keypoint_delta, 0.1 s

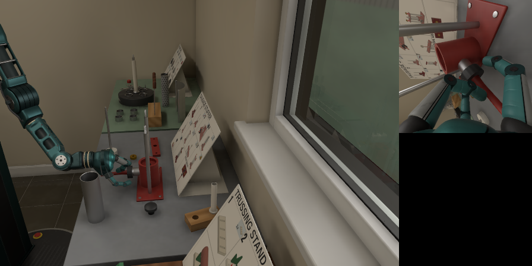R -255 689 1052, 73 56 40, -68 68 27, 65, tips 0 29 107, 40 23 153, -40 23 153. Base. Camera 766, 0 45 89, 100 -1 0

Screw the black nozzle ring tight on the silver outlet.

R500498505504498495499507491t500500500i500500500m499500500 B500500500
